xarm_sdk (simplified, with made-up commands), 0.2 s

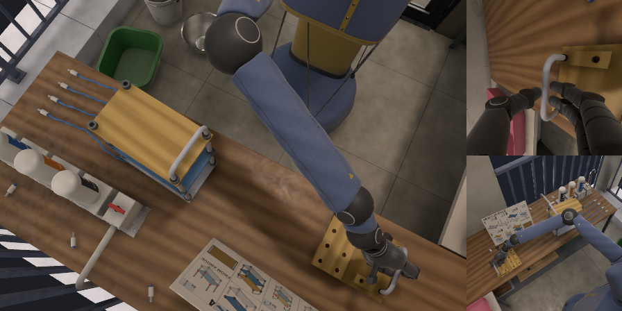R 795 499 91, 1 68 -74, -1 -74 -68, 12, tips 0 -16 176, 15 19 178, -15 19 178. Base. Camera 984 83 1112, -25 -14 -96, -47 88 0
arm.set_servo_cartesian([794.9, 498.6, 91.0, -137.4, -0.2, -0.8])
arm.set_gripper_position(69)
arm.move_thumb(0.0, -16.1, 176.5)
arm.move_index(15.2, 18.8, 177.7)
arm.move_middle(-15.2, 18.7, 177.6)
base.move(0.0, 0.0, 0.0)

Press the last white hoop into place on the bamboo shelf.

arm.set_servo_cartesian([794.8, 498.5, 91.0, -137.4, -0.2, -0.8])
arm.set_gripper_position(42)
arm.move_thumb(0.0, -15.6, 176.5)
arm.move_index(15.2, 14.8, 177.7)
arm.move_middle(-15.2, 14.7, 177.6)
base.move(0.2, 0.0, 0.0)
